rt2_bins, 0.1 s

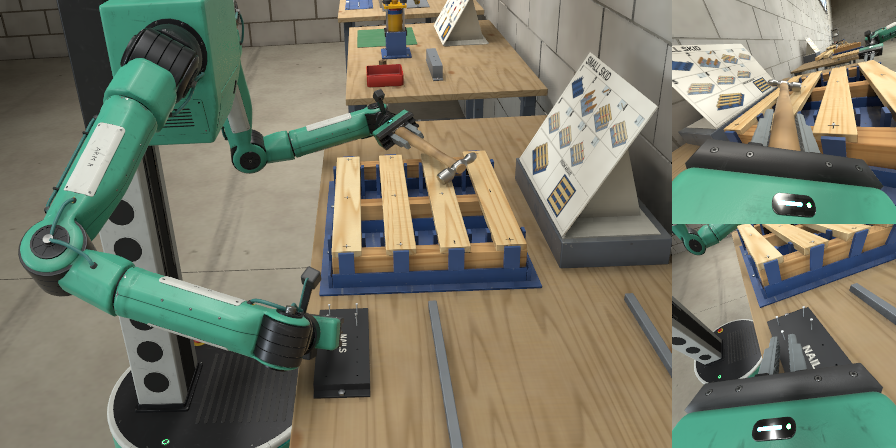R 353 -494 43, 22 86 -46, 97 -25 0, 14. L 553 206 115, 41 -91 2, -82 -37 -44, 32. Base. Camera 449 -1526 749, -5 89 -45, 100 3 -6

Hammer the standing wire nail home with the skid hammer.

0 128 128 128 128 128 128 223 126 127 130 135 114 129 205 128 128 128
